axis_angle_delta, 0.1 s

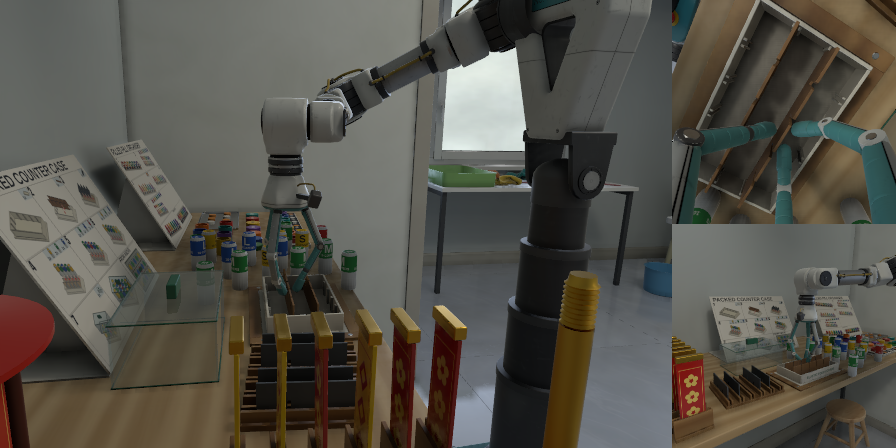R 491 -84 50, -1 0 -100, 100 -6 -1, 18, tips 0 -16 199, 13 8 199, -13 8 200. Base. Camera 619 742 349, -25 -95 -21, -97 25 2

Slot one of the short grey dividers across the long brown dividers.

position: 0.0 1.0 3.5; rotation: 0.02 0.01 1.00 4.0; gripper: 1.8; thumb: 0.0 0.0 0.0; index: 0.0 0.0 0.0; middle: 0.0 0.0 0.0
base: 0.0 0.0 0.0
